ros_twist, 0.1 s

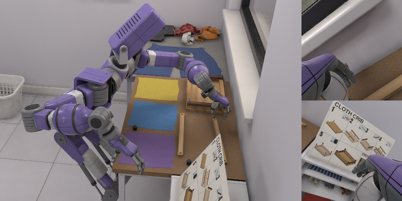R 336 -466 203, 0 0 -100, 100 0 0, 96, tips 15 -12 123, 21 106 124, 4 106 125, -13 107 122. L 581 162 93, 0 0 -100, -94 -33 0, 34, tips 15 -22 125, 24 -71 126, 6 -72 126, -10 -40 66. Base. Camera 766 -1519 1209, -27 80 -53, 94 33 3

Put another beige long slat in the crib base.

right_twist: {linear: {x: 0.000, y: 0.000, z: 0.000}, angular: {x: 0.00, y: 0.00, z: 0.00}}
right_gripper: {position: 0.096}
right_thumb: {thumb_x: 0.000, thumb_y: 0.000, thumb_z: 0.000}
right_index: {index_x: 0.000, index_y: 0.000, index_z: 0.000}
right_middle: {middle_x: 0.000, middle_y: 0.000, middle_z: 0.000}
right_ring: {ring_x: 0.000, ring_y: 0.000, ring_z: 0.000}
left_twist: {linear: {x: 0.058, y: -0.186, z: -0.094}, angular: {x: 0.00, y: 0.01, z: 0.04}}
left_gripper: {position: 0.034}
left_thumb: {thumb_x: 0.000, thumb_y: 0.000, thumb_z: 0.000}
left_index: {index_x: 0.000, index_y: 0.000, index_z: 0.000}
left_middle: {middle_x: 0.000, middle_y: 0.000, middle_z: 0.000}
left_ring: {ring_x: 0.000, ring_y: 0.000, ring_z: 0.000}
cmd_vel: {linear: {x: 0.000, y: 0.000}, angular: {z: 0.00}}
